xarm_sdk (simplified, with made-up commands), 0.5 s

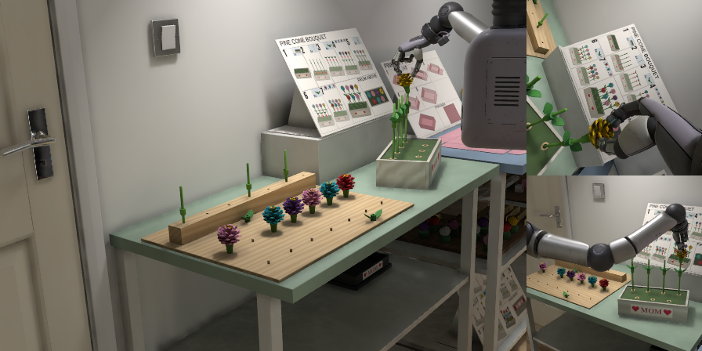R 354 -650 1040, 15 -15 -98, 99 4 14, 27, tips 12 20 105, 20 59 105, 5 60 104, -8 34 56. Base. Camera -15 1337 1311, 37 -89 -27, -93 -38 -5
arm.set_servo_cartesian([354.1, -650.2, 1040.2, 171.7, 8.8, 91.1])
arm.set_gripper_position(282)
arm.move_thumb(11.8, 20.1, 104.5)
arm.move_index(20.0, 59.2, 105.5)
arm.move_middle(5.0, 59.8, 104.4)
arm.move_ring(-8.4, 33.9, 56.0)
base.move(0.0, 0.0, 0.0)

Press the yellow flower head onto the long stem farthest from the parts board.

arm.set_servo_cartesian([352.3, -653.1, 1033.4, 172.9, 8.3, 91.2])
arm.set_gripper_position(237)
arm.move_thumb(13.8, 21.1, 104.5)
arm.move_index(20.2, 56.1, 105.6)
arm.move_middle(5.5, 55.8, 105.8)
arm.move_ring(-8.4, 33.7, 55.6)
base.move(0.0, -0.1, 0.0)
